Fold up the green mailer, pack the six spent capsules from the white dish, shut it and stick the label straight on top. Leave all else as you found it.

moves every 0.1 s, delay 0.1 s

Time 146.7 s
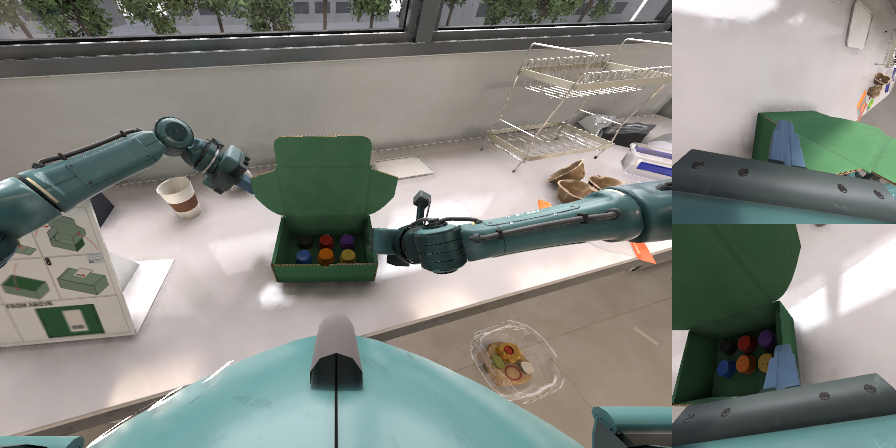C545 R522602339474570567596524512000e606535296 L453588366564576514577436496000e387548292 E500546

R501511500 L502501475512496500500
L507501472514495500500
L514500474514495501500
L522500479513495506500
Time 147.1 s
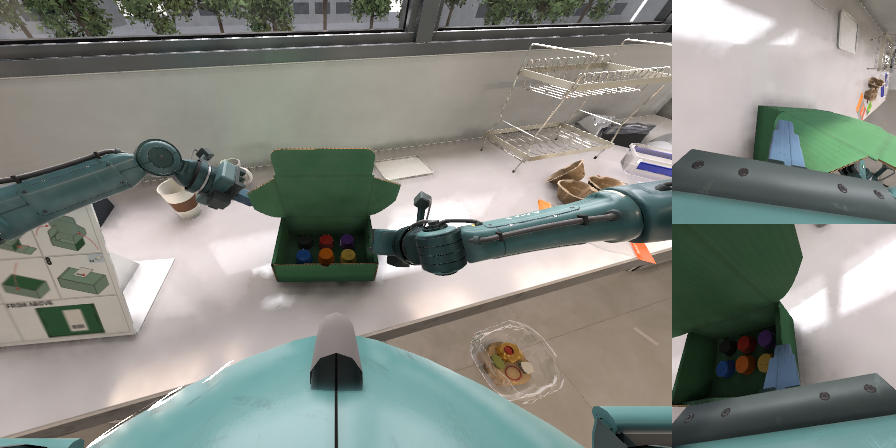C545 R522602339474570567596524512000e606535296 L455588356562572531578438490000e377546280 E500546

L527501484511495511500
L528501492511494513500
L527501498511494513500
L526500504511494513500
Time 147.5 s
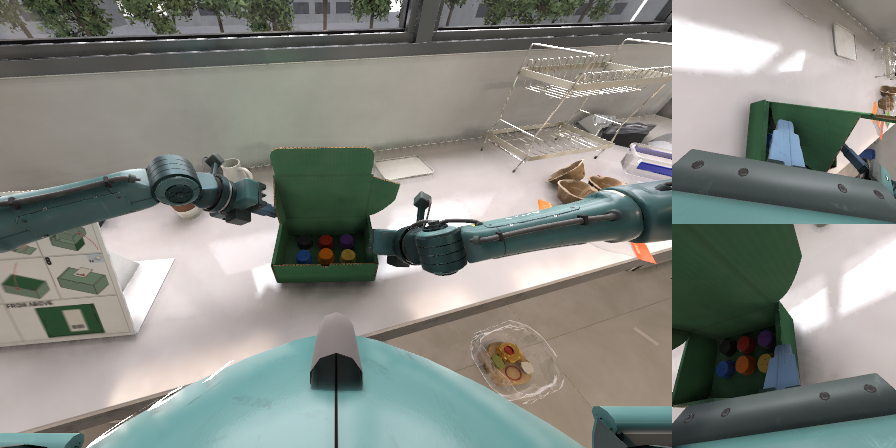C545 R522602339474570567596524512000e606535296 L464588350547574549587453488000e377544280 E500546

L526501509511494513500
L522501517512493513500
L519500522512493512500e532503531
L511500526508496508500e524499522
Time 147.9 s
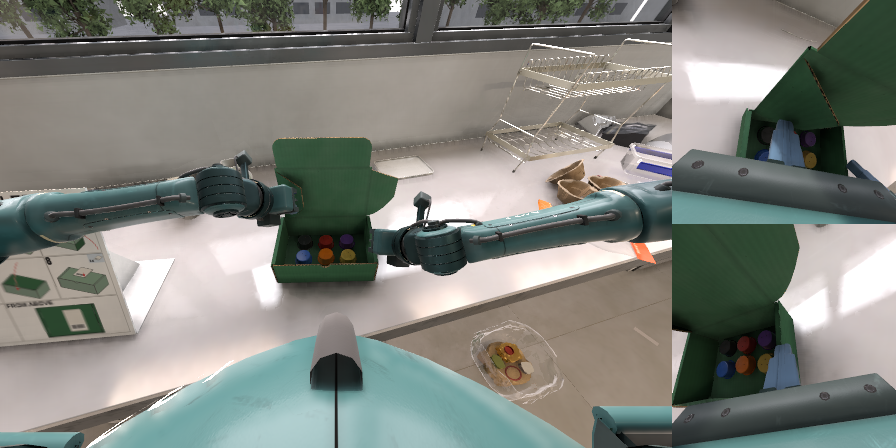C545 R522602339474570567596524512000e606535296 L474588354528571565595472490000e386547292 E500546

L504500526
L500501518
L499500505500499500500
L498501481
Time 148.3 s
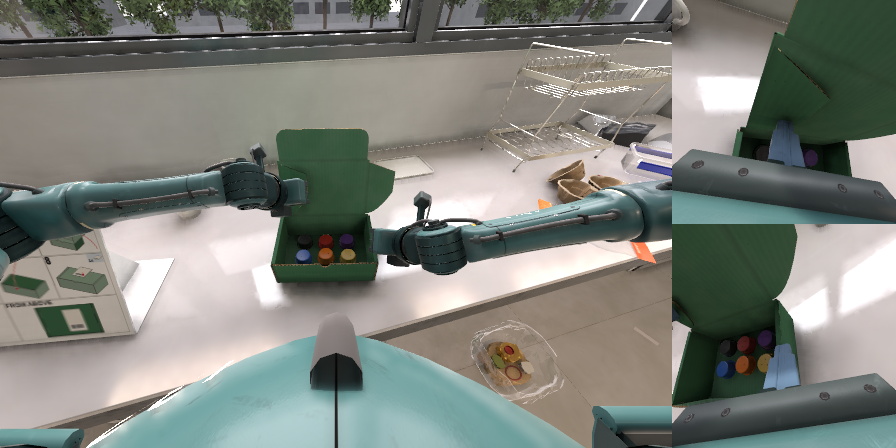C545 R522602339474570567596524512000e606535296 L476588362523569569597477491000e393546298 E500546

R501508499 L495501459
R501497499 L494502448e484503485
R502485500497500499500 L491503451e483500484
R510479507493497503500 L478506470499500500500
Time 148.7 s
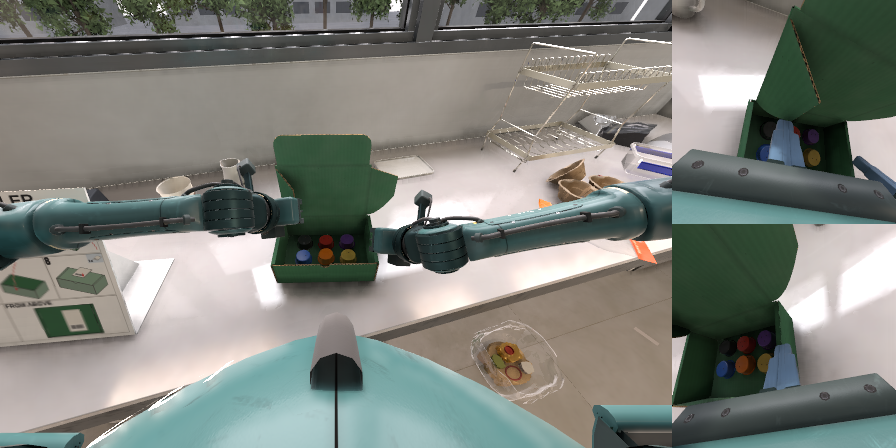C545 R522601339475571566596524511000e606534295 L474588345523569569597476491000e388547293 E500546

R519481513488495507500 L464511494498500500500
R523484516486495510500 L470518516497501500500
R522485516486495510500 L484523529497501500500
R523486517486495510500e514494481 L494517523
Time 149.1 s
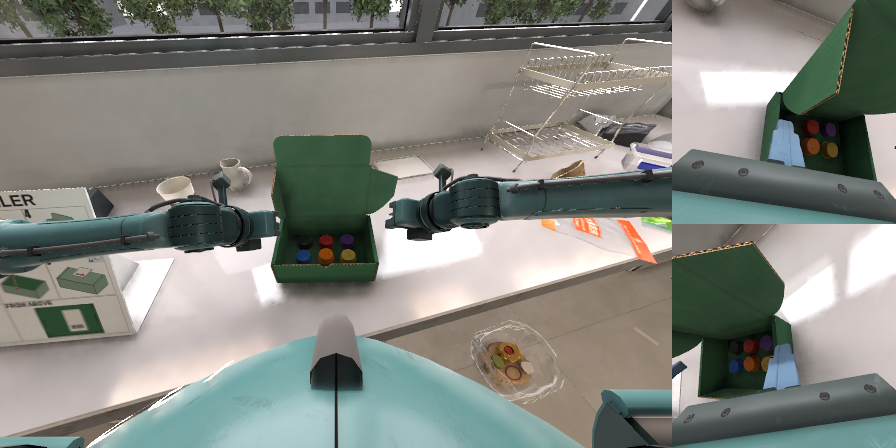C545 R530593344463577552593536513000e614526287 L462594345523570567597476491000e379547283 E500546

R523485518486494510500e513508485 L498507510
R521486518486494510500e507515494
R518487521486494510500e499512504
R512490525486493510500
